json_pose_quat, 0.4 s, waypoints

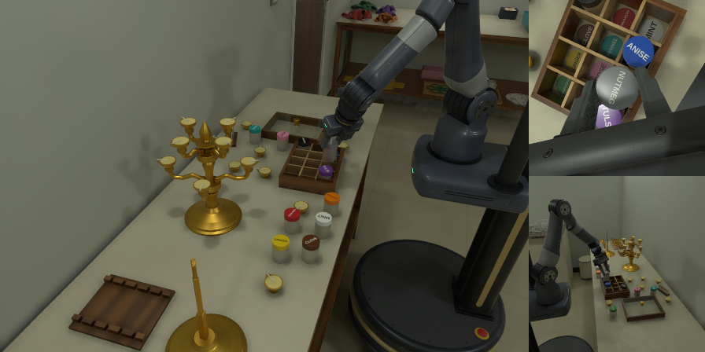R 434 142 138, 30 -36 -88, -76 -64 1, 41. Base. Camera 321 1194 729, 24 -79 -57, -96 -30 0
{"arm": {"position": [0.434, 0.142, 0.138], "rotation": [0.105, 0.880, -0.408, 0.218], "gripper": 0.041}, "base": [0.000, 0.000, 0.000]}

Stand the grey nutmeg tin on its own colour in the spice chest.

{"arm": {"position": [0.434, 0.144, 0.091], "rotation": [0.104, 0.882, -0.401, 0.224], "gripper": 0.032}}
